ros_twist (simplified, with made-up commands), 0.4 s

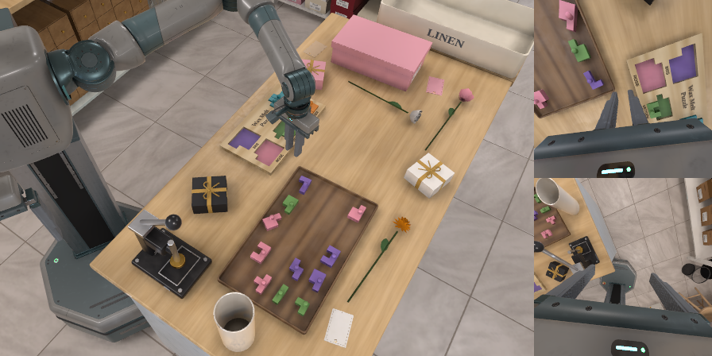R 521 2 401, 0 0 -100, 0 -100 0, 128. L 327 692 85, -1 0 -100, -95 -32 0, 24. Base. Camera 1048 244 1142, -51 25 -82, 45 89 0

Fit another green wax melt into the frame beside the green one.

right_twist: {linear: {x: 0.000, y: 0.000, z: 0.000}, angular: {x: 0.00, y: 0.00, z: 0.00}}
right_gripper: {position: 0.128}
left_twist: {linear: {x: 0.191, y: -0.106, z: -0.005}, angular: {x: 0.00, y: -0.01, z: -0.06}}
left_gripper: {position: 0.024}
cmd_vel: {linear: {x: 0.000, y: 0.000}, angular: {z: 0.000}}
